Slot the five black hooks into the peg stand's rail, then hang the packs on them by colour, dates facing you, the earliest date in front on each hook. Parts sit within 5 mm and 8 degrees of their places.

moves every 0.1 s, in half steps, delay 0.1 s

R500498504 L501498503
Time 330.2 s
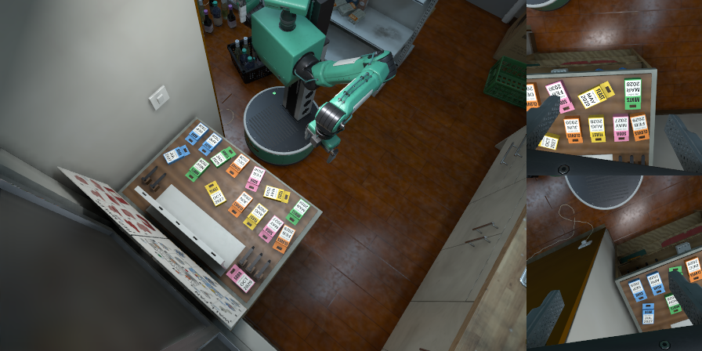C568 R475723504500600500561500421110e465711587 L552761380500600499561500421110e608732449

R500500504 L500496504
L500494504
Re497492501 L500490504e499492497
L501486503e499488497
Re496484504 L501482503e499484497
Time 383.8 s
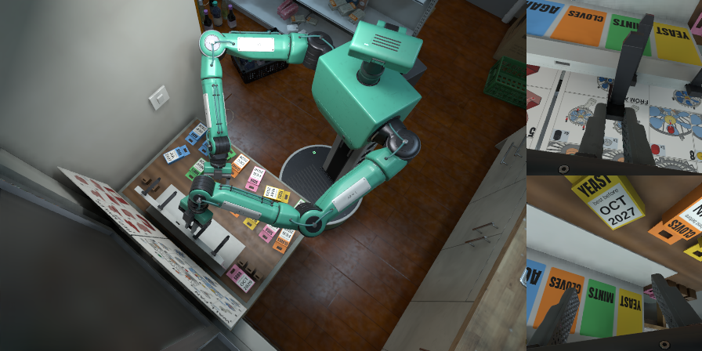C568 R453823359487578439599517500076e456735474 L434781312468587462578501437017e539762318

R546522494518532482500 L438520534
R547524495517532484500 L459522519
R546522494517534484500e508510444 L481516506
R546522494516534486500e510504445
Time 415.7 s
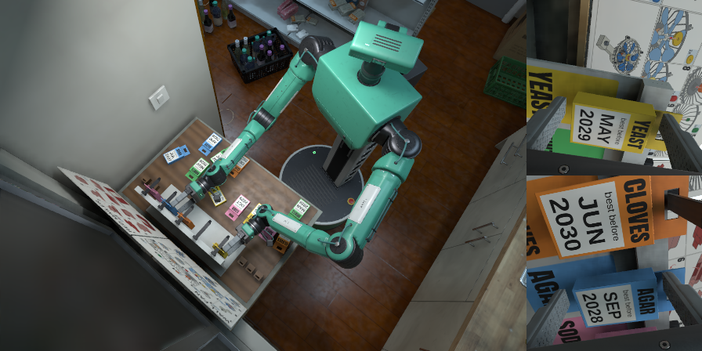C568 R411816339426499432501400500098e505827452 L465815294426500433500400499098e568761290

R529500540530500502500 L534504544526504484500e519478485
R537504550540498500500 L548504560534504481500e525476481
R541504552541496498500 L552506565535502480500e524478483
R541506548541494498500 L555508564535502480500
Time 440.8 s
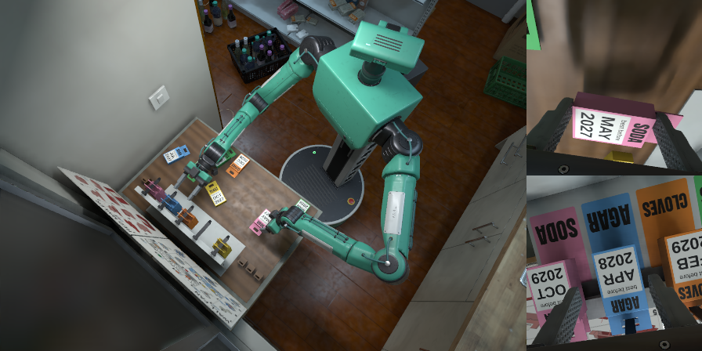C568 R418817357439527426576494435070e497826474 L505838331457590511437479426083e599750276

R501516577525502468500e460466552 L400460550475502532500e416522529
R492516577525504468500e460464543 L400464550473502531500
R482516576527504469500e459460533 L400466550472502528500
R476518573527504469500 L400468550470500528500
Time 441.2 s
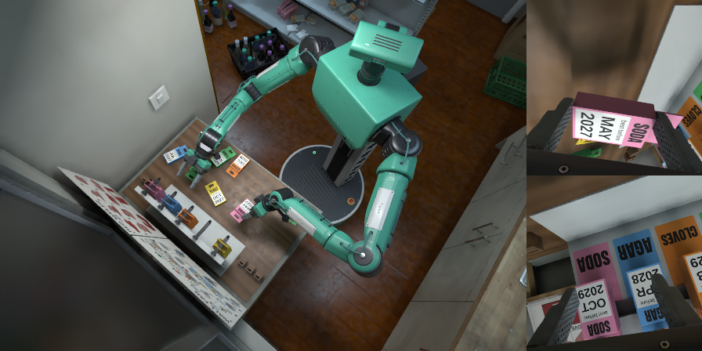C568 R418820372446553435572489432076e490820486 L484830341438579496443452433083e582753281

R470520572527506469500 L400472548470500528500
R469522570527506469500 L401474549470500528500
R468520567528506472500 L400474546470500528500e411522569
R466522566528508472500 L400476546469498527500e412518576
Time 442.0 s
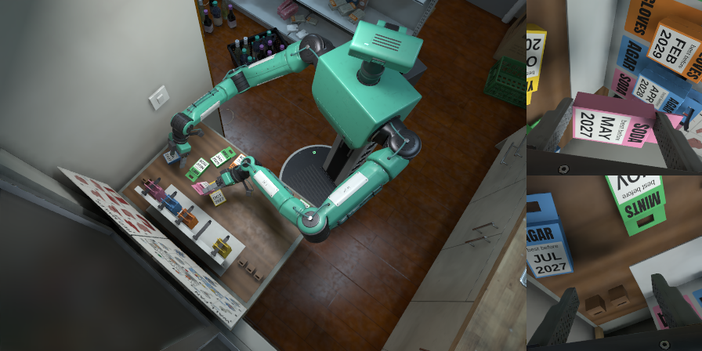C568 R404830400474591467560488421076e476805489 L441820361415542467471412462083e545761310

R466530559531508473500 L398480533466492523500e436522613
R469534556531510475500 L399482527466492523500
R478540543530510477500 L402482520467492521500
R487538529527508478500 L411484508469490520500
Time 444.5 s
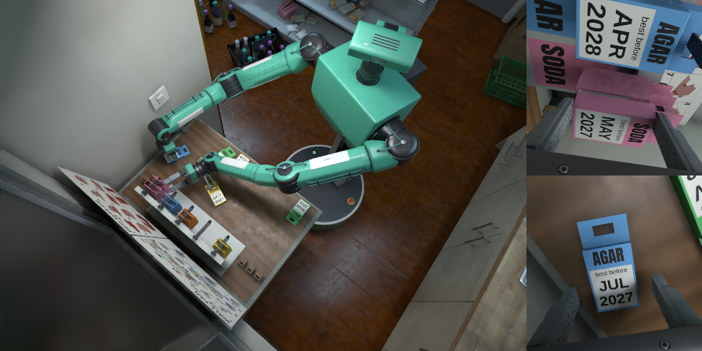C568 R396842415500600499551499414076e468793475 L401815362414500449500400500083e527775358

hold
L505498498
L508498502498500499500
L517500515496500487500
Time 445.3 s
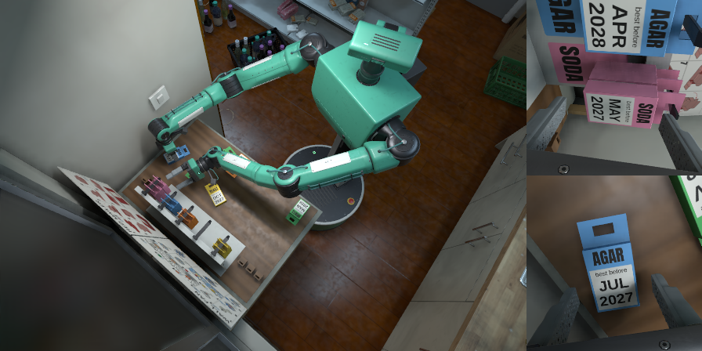C568 R396842415500600499551499414076e468793475 L406817368415513449481402507098e527772353

L536502540490506461478e496470489
L538504540490508461500e490470497
L538502540489508463500
L538504540489510463500
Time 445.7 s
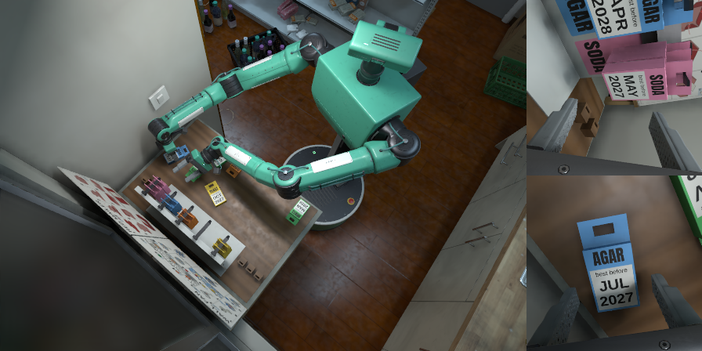C568 R396842415500600499551499414076e468793475 L414818376419532451455412516076e526765350

L538504540490510461500
L539502538492512462500
L540502540492514462500
L542502537492516462500
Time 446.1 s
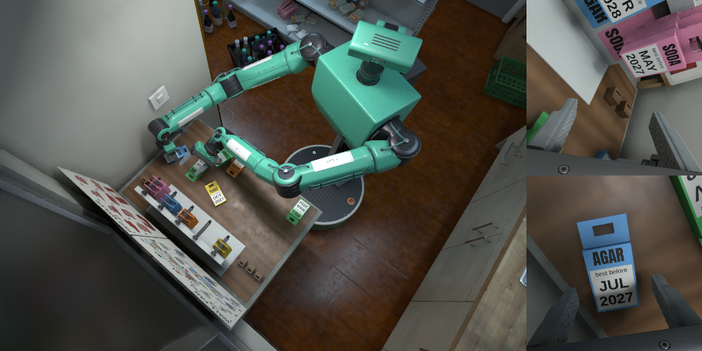C568 R396842415500600499551499414076e468793475 L421819385426550455435428526076e525760349

L541500539494516463500e497476505
L544500538496516464500
L544500536495518466500
L548504533495520466500
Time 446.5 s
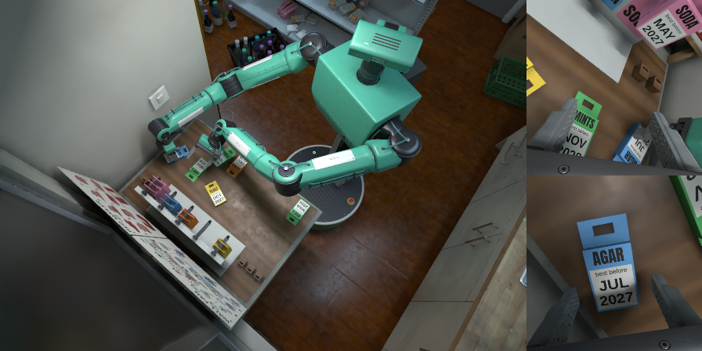C568 R396842415500600499551499414076e468793475 L430820393436566460423449538076e524755349

L548510529498520465500
L546518528498522465500
L544524529499524466500
L539528533501524467500
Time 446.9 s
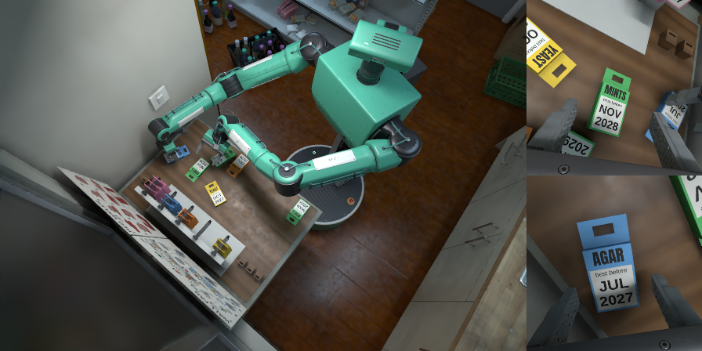C568 R396842415500600499551499414076e468793475 L439823399449579467420470551076e524754349

L538530535500524469500
L537532532500524469500
L536534532502526470500e499518515
L533536528505526469500e497518519
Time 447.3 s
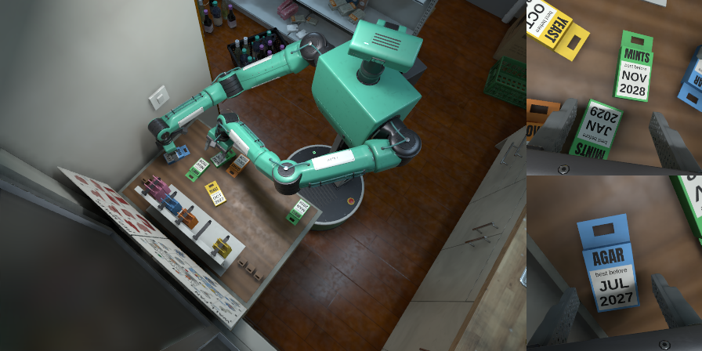C568 R396842415500600499551499414076e468793475 L446830406463589475425488565076e524756350

L529540526506526471500
L524542519505522478500
L516542513505516485500
L511528505505508491500
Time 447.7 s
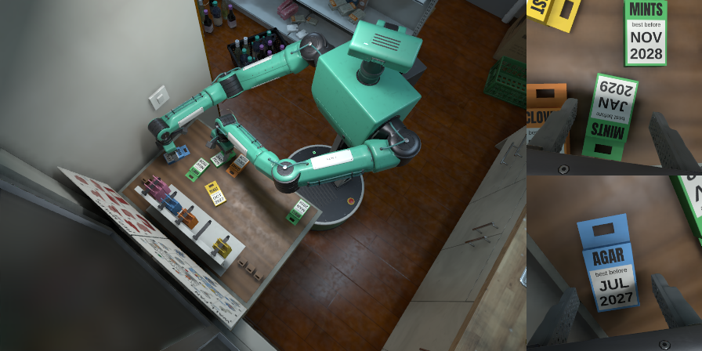C568 R396842415500600499551499414076e468793475 L451839411477596483436498577076e524761353

hold
L504498500500500500500
hold
hold
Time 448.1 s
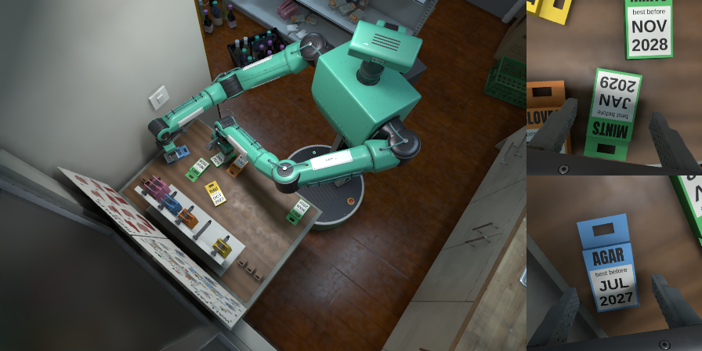C568 R396842415500600499551499414076e468793475 L452842411479597484438499578076e525763354

hold
L502498501
hold
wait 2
R502528501 L503528499
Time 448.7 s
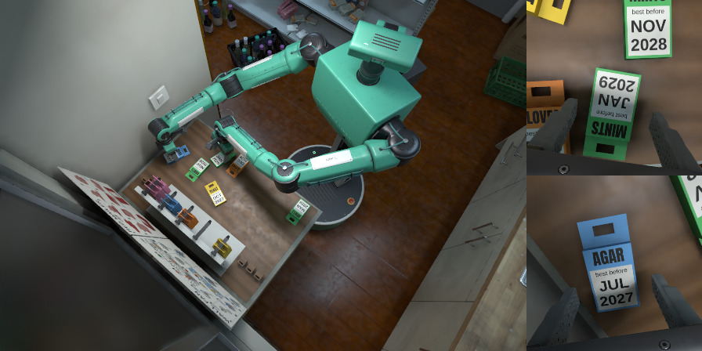C568 R396842415500600499551499414076e468793475 L451842411479596484438499578076e524763354

R501556503 L503556499
R501560503 L502558501
R502538501 L501538498
R504516500 L503516499
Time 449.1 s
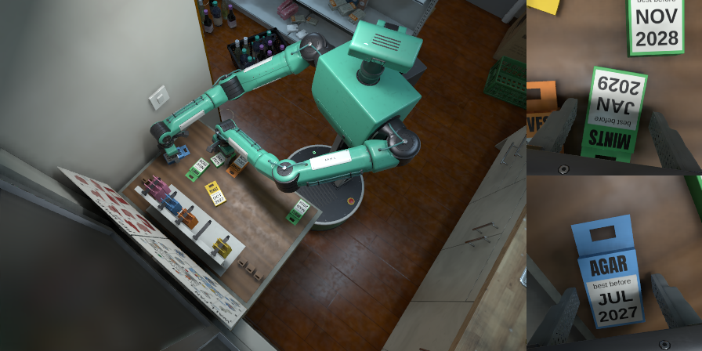C568 R395851415500600499551499414076e469795474 L451850411479597484438499578076e525769357

R504502500500500500500
hold
R503496499500500500476 L503498499498500499477
hold
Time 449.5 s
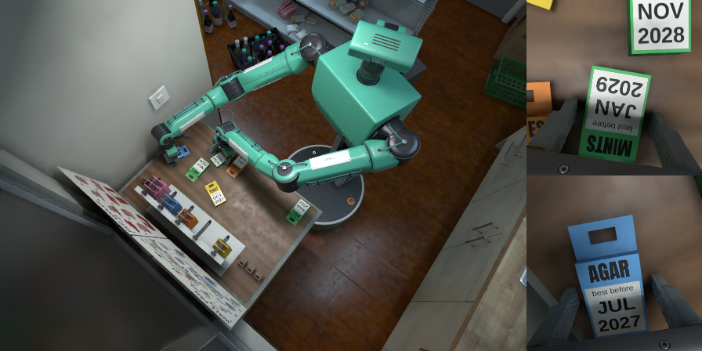C568 R395853415500600499551499414076e469796473 L451853411479596484438499578076e526770357

L503498499
hold
L503494499501496503500
R503486499496492503500 L504482497501484507497
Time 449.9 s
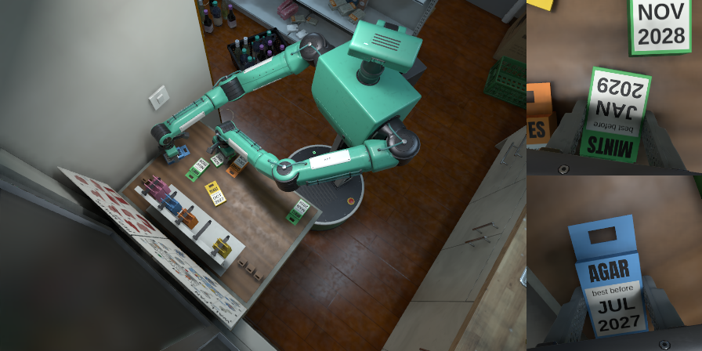C568 R395853415500600499551499414055e469796473 L451853411480596484438500578055e525770358

R504476497493482505500 L502468492499470511500e498480495
R505470494491472509500 L504460484499464515500
R506470492489466512500 L505462480499462515500
R508470488488462514500 L506466476501462516500
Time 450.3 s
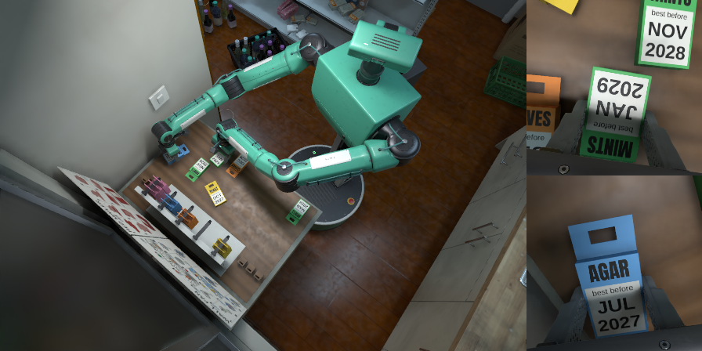C568 R395850415497600495560498420055e470796477 L451848410476595480425495566055e525767356

R509472487491462513500 L506468474501464516500
R510472485491464513500 L508470471500464518500
R510474485492464516500 L507470468500464518500
R513476484491464518500 L507474468502464519500
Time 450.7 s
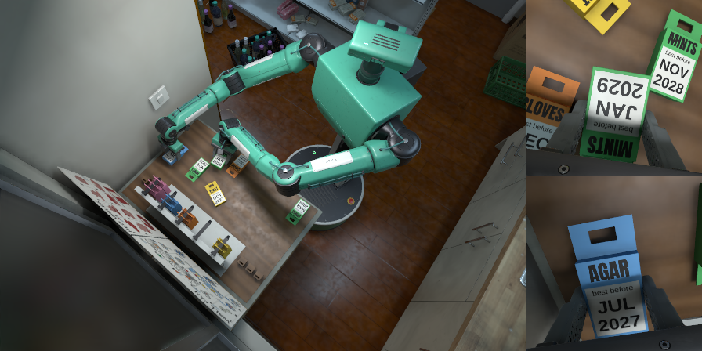C568 R397844412490599486579500439055e470798483 L452841404471592473412485544055e525764351

R514476482491464518500 L507476468502464519500e503486481
R512476481494464517500 L508476466503464520500e505490478
R513478480495464518500 L507476463503466521500e505492478
R514478478495466520500 L507480463503466521500e507498477
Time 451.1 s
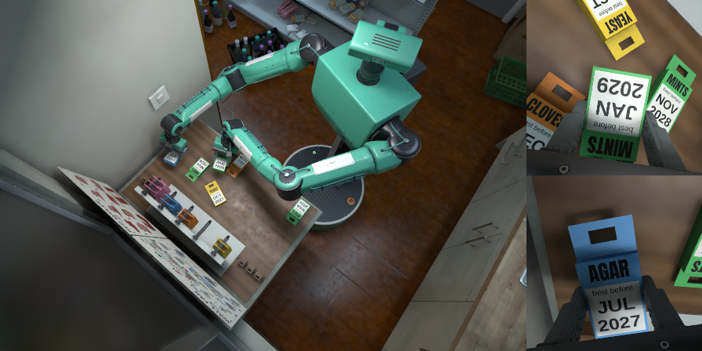C568 R399840409482596477592508462055e472799489 L453836398466588467406472520055e526761346

R515480479494466521500 L509480464504466522500
R515480479495466522500 L509480464504466522500
R514480480496466521500 L507480463504468522500
R515480479497466523500 L507482463506468523500
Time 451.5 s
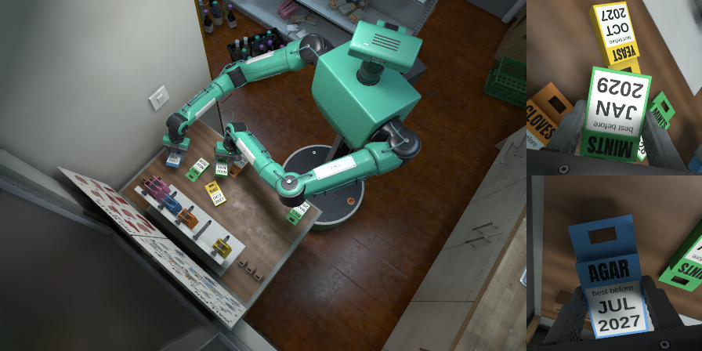C568 R401836404475592469596522485055e473799494 L454832390462583460410457496055e528761340

R515480479497468523500 L507482463506468523500
R516482477499468524500e499494515 L508482462505468525500
R514482478498468526500 L507482463507468526500
R516482477498468526500 L508484462507470526500
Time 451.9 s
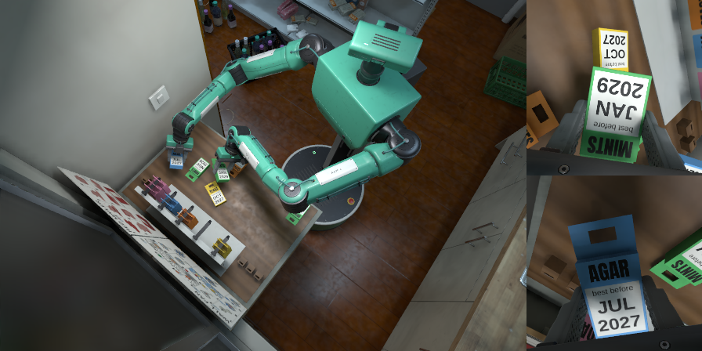C568 R403833400468586461593537507055e473799498 L455829383458578455422443474055e530761335

R516482477500470527500 L508484462507470526500
R516482477502470528500 L507484461507470526500
R516484477502472528500 L506484462508472529500
R514484476501472530500 L507484461508472529500
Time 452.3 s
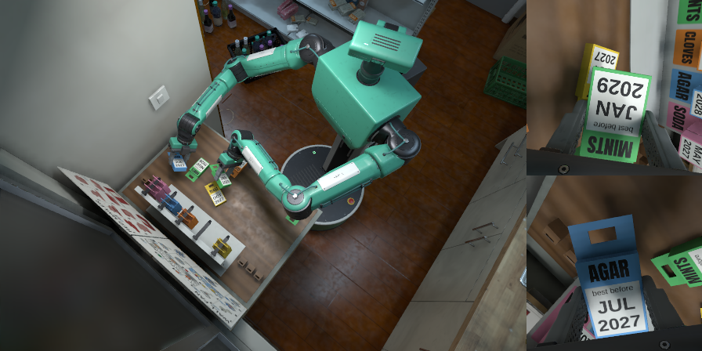C568 R406830395462580453580554527055e474799501 L456826375454573449442432455055e533763329

R514484476501472530500 L508486462508472529500e513506480
R516484477502472530500 L507486461508474529500
R516484477502474530500 L506486462510474530500
R514486476504476531500 L506486462510474530500
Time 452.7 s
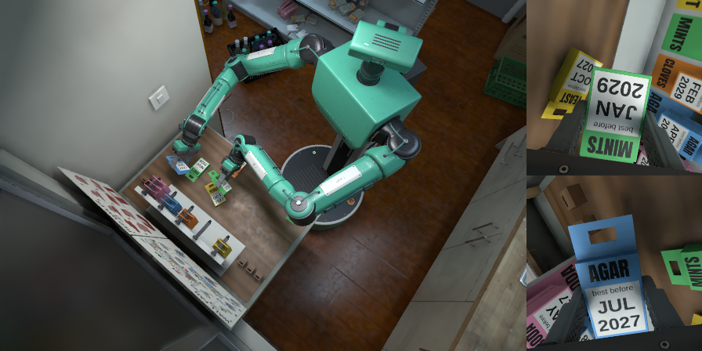C568 R409827390456571446560569542055e474798503 L456823367450566444467426442055e536765324

R515484474504476531500 L507486461510476530500
R515484474505476534500 L505486460509476531500
R516486477505476534500 L507488461511476532500
R516486477505478534500 L507488461511478532500
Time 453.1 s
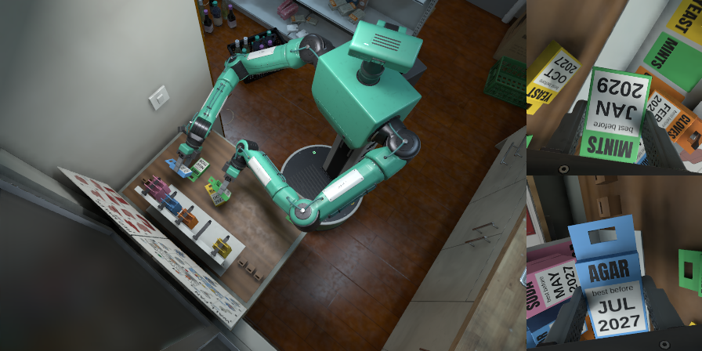C568 R411824385450563440534578553055e474798504 L457821359447560440494426433055e540768319

R514486476505480534500 L505486460511478532500
R515484474507480535500 L504488462511478532500
R515486474507480535500 L504488462512480533500
R514486473507482535500 L504488462512480533500e521514481
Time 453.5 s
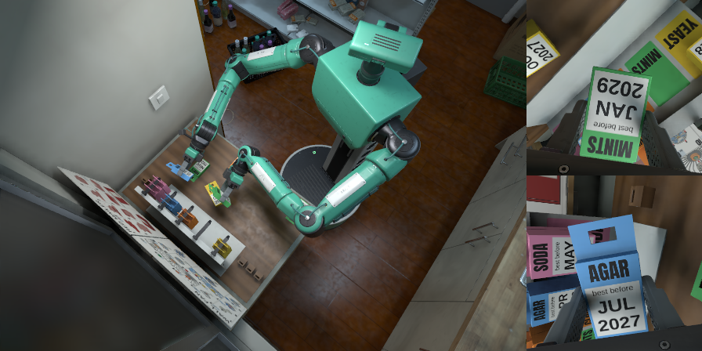C568 R414822380446553435506580560055e475799504 L457819351444552435522434428055e544772315

R514486473507482535500 L503488459511480535500e520512483
R515486474509484536500 L502488461511482535500
R513486475508484538500 L502490461511484535500
R513488475508486538500 L501488462511484535500
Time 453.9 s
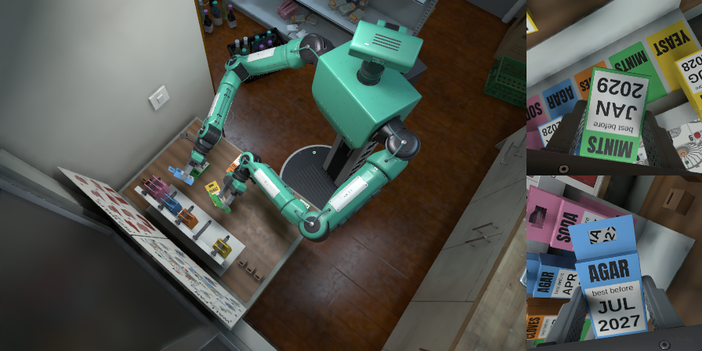C568 R416819375442542430478574563055e475799502 L457817343442544432546449427055e549775311

R513488475508486538500 L500488460513484536500
R514488473508488538500 L499490462513484536500
R511488474510490539500 L498492461513486536500e519516489
R509488473510490539500 L495490462513486536500e515514492
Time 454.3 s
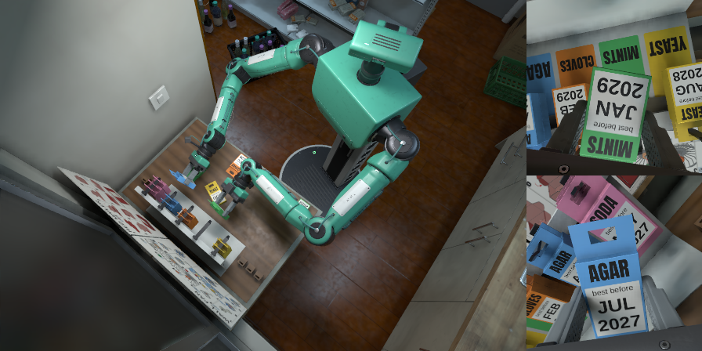C568 R418817369439531427454561564055e476802500 L457815335440536429565470430055e554780308

R509488473510490539500 L492490462513488536500e514516494
R509488473510492539500 L491494464511490530500
R507488472510494539500 L488494467508492524500
R506488471510494539500 L492496480506496514500
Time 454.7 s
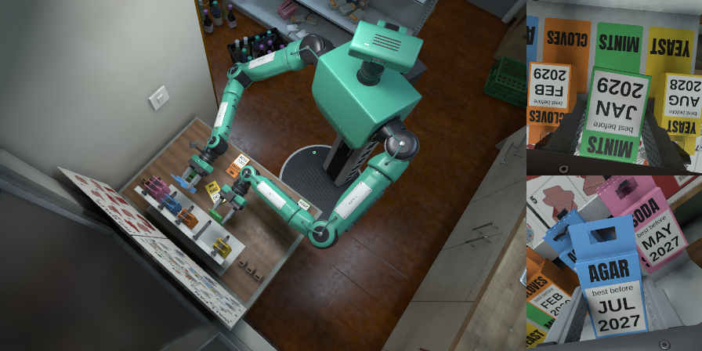C568 R419816364437519425435541564055e477805496 L455813327438528426575494435055e557783306

R505490473510496539500
R502490474509496540500
R497490474510498539500
R492492476509498531500
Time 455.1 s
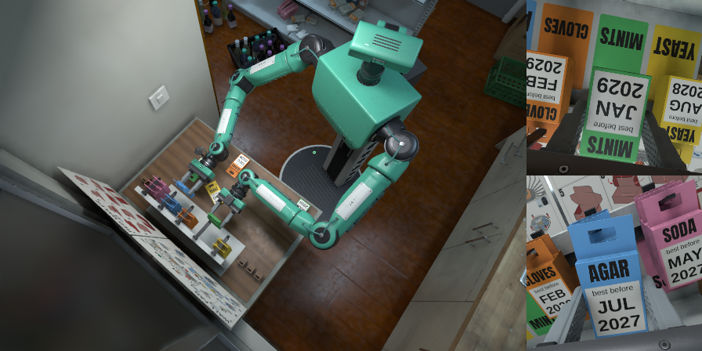C568 R419814358436507423425516564055e480810490 L453813324438526426577501436055e558784306

R492494476506500523500
R496496487503500513500
hold
hold
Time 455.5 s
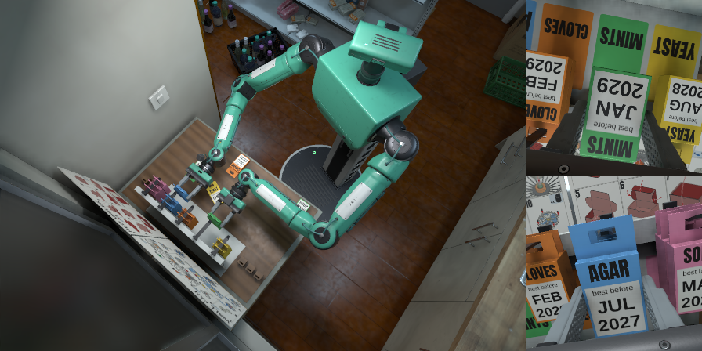C568 R418813353436500423423500564055e482812484 L453813324438526426577501436055e558784306

hold
hold
hold
R495498493 L489498486499498502500
